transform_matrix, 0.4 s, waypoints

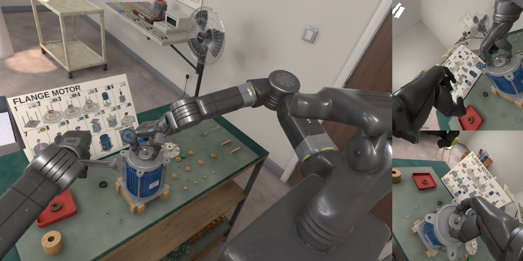R 480 0 1074, 1 0 -100, 91 43 0, 37, tips 16 21 124, 23 72 125, 6 73 126, -10 43 56, -22 42 51. L 480 181 1145, 29 -17 -94, -81 47 -34, 25, tips 16 -19 107, 16 -74 108, 6 -44 74, -10 -40 66, -22 -39 60. Base. Camera -4 337 1664, 52 -59 -62, -64 -75 17
right matrix: -0.425 0.905 0.006 0.480 0.905 0.425 -0.002 0.000 -0.004 0.004 -1.000 1.074; gripper: 0.037; thumb: 0.016 0.021 0.124; index: 0.023 0.072 0.125; middle: 0.006 0.073 0.126; ring: -0.010 0.043 0.056; little: -0.022 0.042 0.051
left matrix: -0.504 -0.813 0.293 0.480 -0.864 0.473 -0.174 0.181 0.003 -0.341 -0.940 1.145; gripper: 0.025; thumb: 0.016 -0.019 0.107; index: 0.016 -0.074 0.108; middle: 0.006 -0.044 0.074; ring: -0.010 -0.040 0.066; little: -0.022 -0.039 0.060
base: 0.000 0.000 0.000

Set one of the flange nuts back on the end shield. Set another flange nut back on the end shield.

right matrix: -0.425 0.905 0.006 0.480 0.905 0.425 -0.002 0.000 -0.004 0.005 -1.000 1.071; gripper: 0.022; thumb: 0.018 0.041 0.119; index: 0.023 0.063 0.123; middle: 0.006 0.063 0.122; ring: -0.010 0.043 0.055
left matrix: -0.504 -0.812 0.294 0.480 -0.864 0.473 -0.174 0.181 0.003 -0.341 -0.940 1.145; little: -0.021 -0.040 0.059
